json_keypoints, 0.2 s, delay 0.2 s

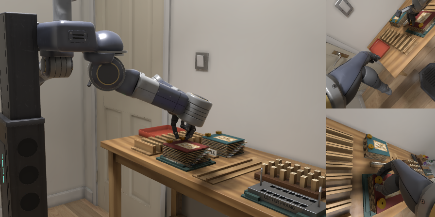R 492 -70 79, 0 0 -100, 87 -49 0, 23, tips 15 27 124, 24 65 126, 6 65 126, -11 43 56, -22 42 51. L 307 276 259, -12 0 -99, -96 24 12, 96, tips 15 12 123, 21 -106 124, 4 -106 125, -13 -107 122, -28 -104 102. Base. Camera -396 -1170 443, 57 80 -18, 81 -58 2
{"right": {"points": [491.1, -69.8, 199.1, 472.6, -59.5, 79.0, 510.5, -80.7, 79.2], "thumb": [15.0, 26.7, 124.2], "index": [24.4, 65.4, 125.9], "middle": [6.2, 64.8, 125.7], "ring": [-10.5, 43.3, 55.6], "little": [-22.0, 41.7, 50.9]}, "left": {"points": [321.3, 276.9, 377.7, 250.8, 290.0, 265.3, 362.7, 262.7, 251.8], "thumb": [15.1, 12.0, 123.1], "index": [21.1, -105.7, 124.2], "middle": [4.0, -106.2, 125.3], "ring": [-12.5, -106.9, 121.5], "little": [-28.1, -104.4, 102.2]}, "base": [0.0, 0.0, 0.000]}

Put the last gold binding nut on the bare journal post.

{"right": {"points": [492.0, -70.4, 198.5, 467.9, -74.5, 78.6, 514.9, -66.0, 78.4], "thumb": [15.1, 25.2, 124.2], "index": [24.5, 68.1, 125.9], "middle": [6.2, 67.6, 125.7], "ring": [-10.5, 41.3, 59.6], "little": [-22.0, 39.7, 54.9]}, "left": {"points": [321.3, 276.7, 377.8, 250.7, 289.9, 265.5, 362.6, 262.6, 251.9]}, "base": [-0.2, 0.1, 0.000]}
